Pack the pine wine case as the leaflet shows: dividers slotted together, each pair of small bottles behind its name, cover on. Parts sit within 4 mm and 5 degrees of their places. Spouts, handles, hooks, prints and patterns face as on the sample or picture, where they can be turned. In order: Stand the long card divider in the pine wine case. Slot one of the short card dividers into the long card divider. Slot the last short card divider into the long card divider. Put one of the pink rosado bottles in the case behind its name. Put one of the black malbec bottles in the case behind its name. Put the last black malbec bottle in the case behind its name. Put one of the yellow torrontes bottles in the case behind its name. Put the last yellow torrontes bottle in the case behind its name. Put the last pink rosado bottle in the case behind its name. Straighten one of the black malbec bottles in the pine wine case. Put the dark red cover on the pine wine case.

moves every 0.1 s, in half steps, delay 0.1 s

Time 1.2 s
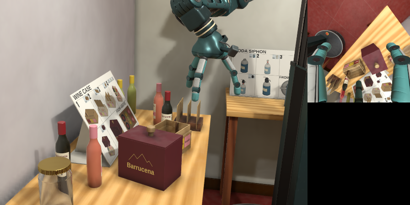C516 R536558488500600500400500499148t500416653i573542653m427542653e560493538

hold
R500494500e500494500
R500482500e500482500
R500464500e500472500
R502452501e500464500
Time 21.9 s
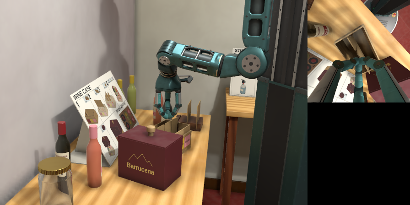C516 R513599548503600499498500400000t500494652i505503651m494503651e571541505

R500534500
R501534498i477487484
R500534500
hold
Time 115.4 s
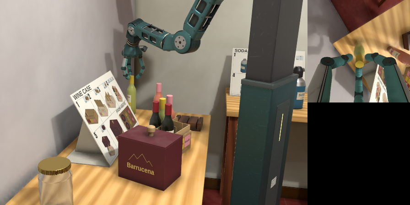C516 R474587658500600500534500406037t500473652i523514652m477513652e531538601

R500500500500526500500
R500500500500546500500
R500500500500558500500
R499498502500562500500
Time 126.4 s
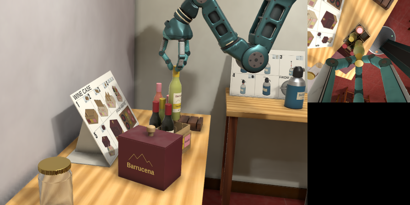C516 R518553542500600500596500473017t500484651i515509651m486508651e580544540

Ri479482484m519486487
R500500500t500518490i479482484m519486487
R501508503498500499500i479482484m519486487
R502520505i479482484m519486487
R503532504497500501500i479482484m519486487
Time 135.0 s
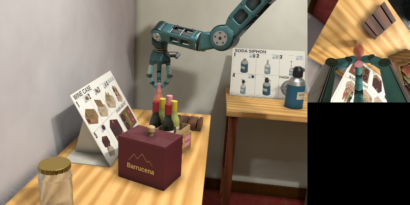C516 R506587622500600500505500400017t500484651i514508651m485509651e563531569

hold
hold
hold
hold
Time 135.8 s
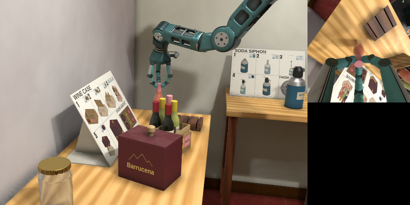C516 R506587622500600500511500401017t500484651i514508651m485509651e564531569

R501498498
hold
Rt500513494i483491490m518489489
Rt500504498i494497497m507496497
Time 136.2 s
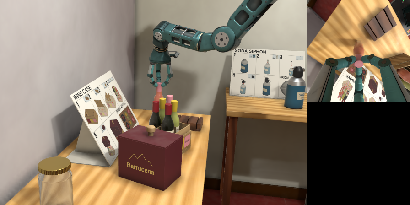C516 R506587622500600500511500401017t500484651i514508651m485509651e564531569

Rt500499500i501500500m499500500
Rt500499500
Rt500498500i501501500m499501500
Rt500498500i501501500m499501500
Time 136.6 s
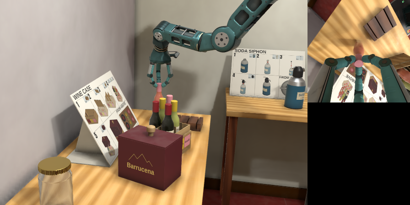C516 R506587622500600500511500401021t500482651i516509651m483510652e564531569

Rt500494500i505503500m495503500
Rt500494500i506503500m495503500
Rt500494501i506503501
Rm497502501
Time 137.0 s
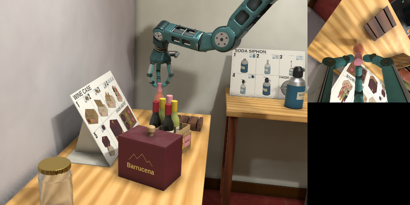C516 R506586622500600500511500401030t500476651i520511651m480512652e564531569

R500500500500502500500
R500500500500510500500
R500500500500520500500
R500500500500542500500
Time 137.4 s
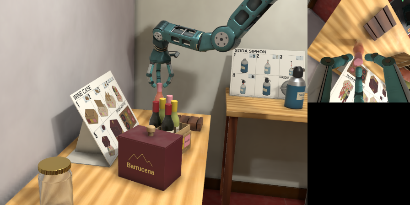C516 R506586622500600500507500400037t500473652i523513652m477513653e563531569

R500500500500562500500
R498500499500570500500
R500500500500568500500
R500498500500552500500
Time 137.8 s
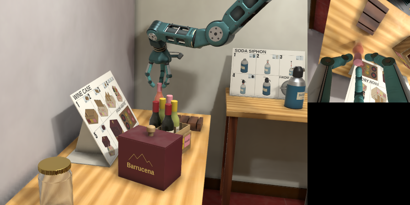C516 R506587621500600500467500406037t500473652i523513652m477513653e557526571

R500498500500530500500
R500500500498514499500
hold
R500500500500500500500
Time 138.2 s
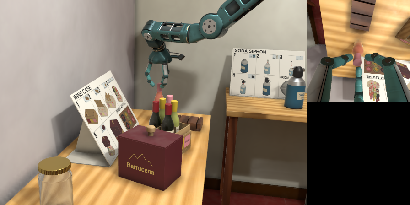C516 R506587622500600500443500418037t500473652i523513652m477513653e552520574

hold
hold
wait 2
R500502500
hold
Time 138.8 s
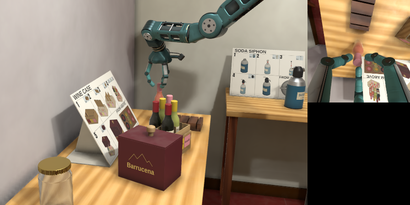C516 R506587622500600500443500418037t500473652i523513652m477513653e552520574

hold
hold
R501500503
R502498505
R503498504
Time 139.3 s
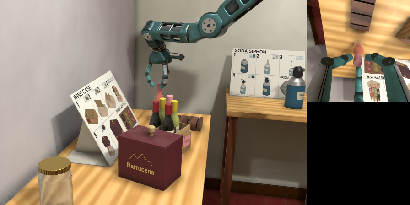C516 R506587622500600500443500418037t500473652i523513652m477513653e552520574

R503500504
R502500501500502500500
hold
hold
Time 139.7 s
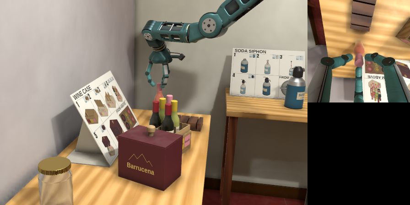C516 R506587623500600500442500418037t500473652i523513652m477513653e552520575

hold
Rt500505500i496498500m505497500
Rt500511500i491495500m510494500
Rt500503499i496498499m504497498
Rt500509496i487493494m513493494
Rt500503500i498499500m503498500
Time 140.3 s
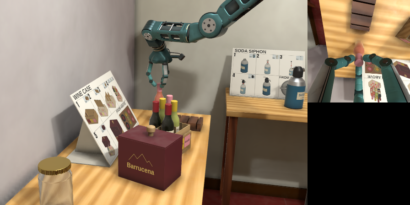C516 R506587622500600500442500418022t500481652i517510652m483510653e552520575

Rt500500501i502501501m498501501
Rt500504498i493496497m507496497
Rt500512493i482490489m517490489
Rt500518489i475486483m524486483
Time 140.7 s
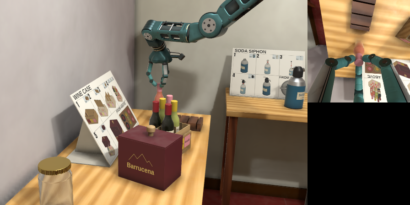C516 R506586622500600500442500418021t500481652i517510652m484509652e552520575

Rt500517491i477487485
R500494500500496500500m522487485
R500486500500492500500
R501478498500484500500
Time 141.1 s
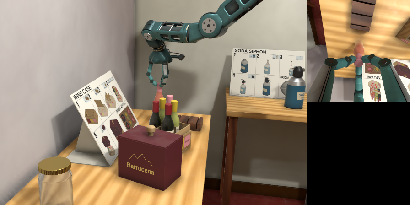C516 R506587622500600500443500418017t500482651i515508650m486508650e552520574

R503468495500472500500
R508460480500460500500
R520456458500452500500
R530456439500448500500
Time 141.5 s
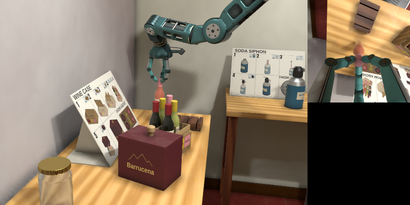C516 R507580621500600500461500408017t500483651i515508650m486508650e557526571

R535456428500446500500
R536456422500446500500
R538458418500446500500
R537460418500446500500
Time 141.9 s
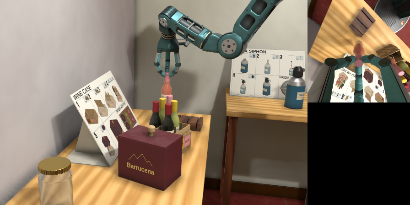C516 R514571606500600500500500400017t500482651i515508650m486508650e570537560

R537460418500446500500
R536460415498448499500
R534462414498448499500
R527464415498446499500
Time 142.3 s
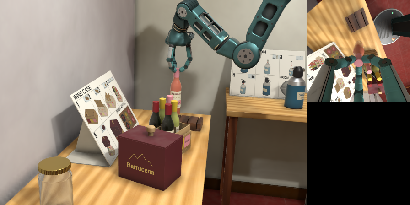C516 R523563587500600501540501408017t500482651i515508650m486508650e580543552

R522466415498446499500
R512470416497448501500
R502476420497448501500
R491482427498452499500
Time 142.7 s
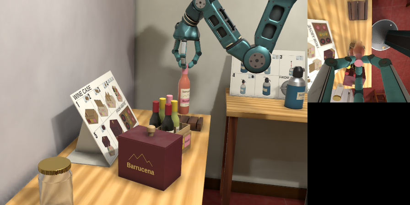C516 R528556569500600501573501432017t500482651i515508650m486508650e586545546

R483488442498460499500
R481492458498472499500
R486494475497482501500
R493496487497490501500
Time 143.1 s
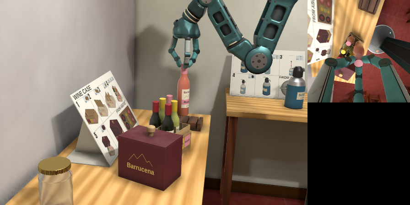C516 R526553556500600501590500457017t500482651i515508650m486508650e585545544

R497498496
hold
hold
hold
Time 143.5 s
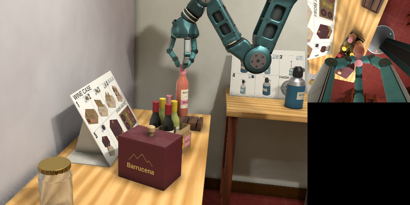C516 R525553554500600500592500461017t500482651i515508650m486508650e584545544

hold
R501506498
R503516499501500503500
R503530499
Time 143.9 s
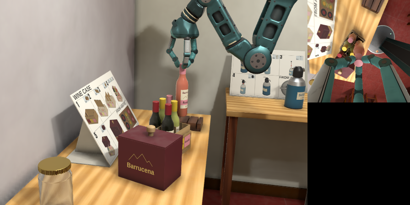C516 R525553554500600500592500461017t500482651i515508650m486508650e585545544

R503540499
R501548498
R500554500
R500564500
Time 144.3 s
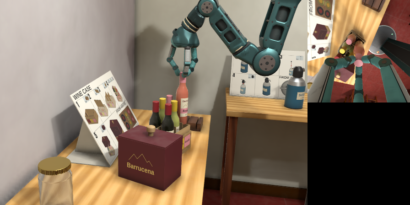C516 R525562554499600500592501461017t500482651i515508650m486508650e593547543

R500570500
R500566500
R502558501500502500500
R502542501
